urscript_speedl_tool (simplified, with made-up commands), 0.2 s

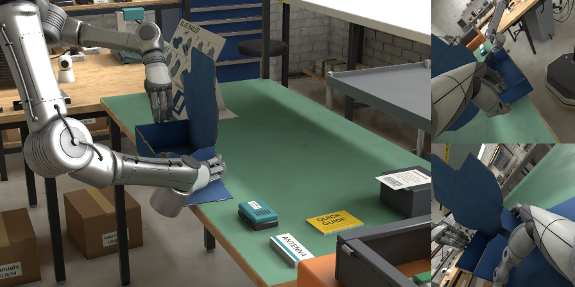R -95 656 1648, -39 7 92, 92 5 39, 104, tips 6 -39 115, 25 142 112, 6 143 112, -11 143 108. L -180 599 1868, 1 100 -1, -32 1 95, 35, tips 15 -26 134, 24 -78 136, 7 -76 136, -11 -76 132. Base. Camera 1477, -1 35 94, 100 2 0

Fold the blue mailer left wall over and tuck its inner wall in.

right: speedl(in_tool([0.004, -0.023, 0.002, 0.00, 0.00, 0.00]), a=5)
right: rq_move(0)
right: set_thumb([0.000, 0.000, 0.000])
right: set_index([0.000, 0.000, 0.000])
right: set_middle([0.000, 0.000, 0.000])
right: set_ring([0.000, 0.000, 0.000])
left: speedl(in_tool([-0.004, 0.001, -0.061, 0.00, 0.00, 0.00]), a=5)
left: rq_move(163)
left: set_thumb([0.000, 0.000, 0.000])
left: set_index([0.005, 0.008, -0.002])
left: set_middle([0.000, 0.000, 0.000])
left: set_ring([0.000, 0.000, 0.000])
set_base([0.000, 0.000, 0.00])
